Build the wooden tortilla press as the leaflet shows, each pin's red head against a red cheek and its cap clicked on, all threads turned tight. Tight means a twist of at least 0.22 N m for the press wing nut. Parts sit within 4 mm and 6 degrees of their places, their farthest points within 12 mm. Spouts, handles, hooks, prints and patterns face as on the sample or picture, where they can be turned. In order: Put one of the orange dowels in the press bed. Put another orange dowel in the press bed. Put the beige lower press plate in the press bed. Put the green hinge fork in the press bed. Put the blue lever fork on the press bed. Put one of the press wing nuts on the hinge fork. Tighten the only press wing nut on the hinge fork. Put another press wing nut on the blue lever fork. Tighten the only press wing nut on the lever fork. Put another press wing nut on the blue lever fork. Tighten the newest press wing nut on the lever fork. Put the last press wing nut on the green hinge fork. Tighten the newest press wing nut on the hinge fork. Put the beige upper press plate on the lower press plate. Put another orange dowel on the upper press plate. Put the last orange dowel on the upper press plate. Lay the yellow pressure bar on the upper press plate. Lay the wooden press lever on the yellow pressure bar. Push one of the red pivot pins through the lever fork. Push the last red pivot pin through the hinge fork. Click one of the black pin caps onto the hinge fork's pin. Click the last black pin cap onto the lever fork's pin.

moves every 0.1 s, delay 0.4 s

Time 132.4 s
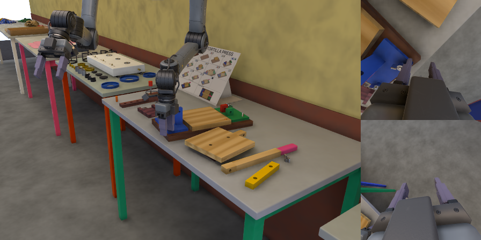C522 R389570514488577437402501520070e391555635 L485636549500600500453500412046e517559630

L513501520
L518501513
L522501502
L523500492
L524500487
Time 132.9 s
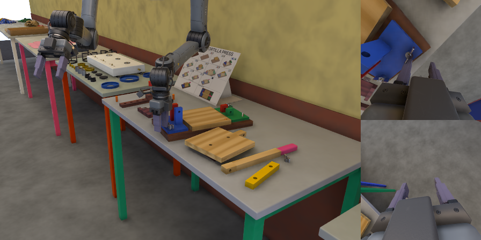C522 R389570514488577437402501520070e391555635 L480635558499600500452499412045e520558634

L518500483
L507499480
L496499478
L488499480
L482499487
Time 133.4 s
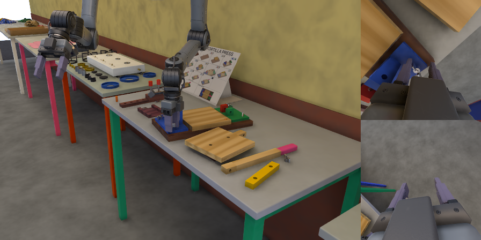C522 R389570514488577437402501520070e391555635 L492636557499600500453500412046e520557639

L478500499
L477500509
L478500513
L482500515
L492500519
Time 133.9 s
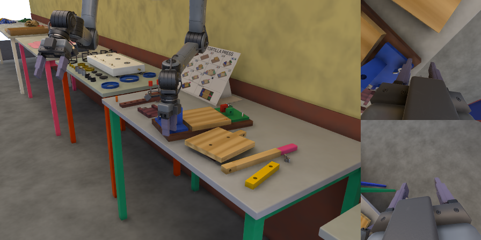C522 R389570514488577437402501520070e391555635 L487636548500600500453500412046e517558630

L504501522
L513501520
L519501513
L522501502
L523500493
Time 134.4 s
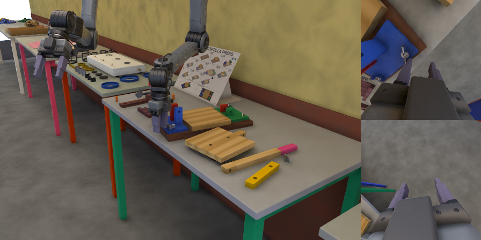C522 R389570514488577437402501520070e391555635 L479635556500600500452500412046e519558632

L524500487
L518500483
L506500480
L496499478
L489499480
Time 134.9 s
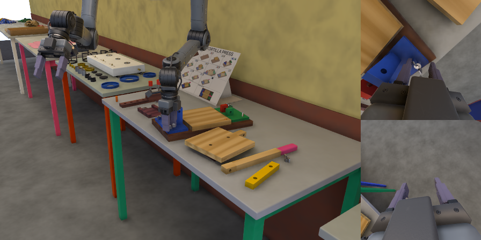C522 R389570514488577437402501520070e391555635 L490636558499600500453500412046e521557639

L483499487
L478500499
L477500509
L477500513
L482500516e507499505
